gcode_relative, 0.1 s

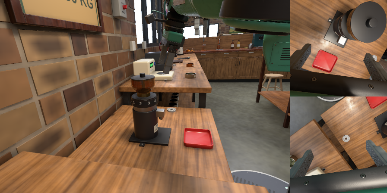R 423 20 467, 0 0 -100, 0 100 0, 110. L 431 386 350, 31 4 -95, 63 -76 17, 110. Camera 119 901 429, 59 -74 -32, -79 -61 -6

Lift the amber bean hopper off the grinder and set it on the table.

T1 G91 G1 X0.0 Y0.1 Z0.0
T2 G91 G1 X3.4 Y-6.3 Z1.8 A0.8 B-0.3 C-1.1 S110.0
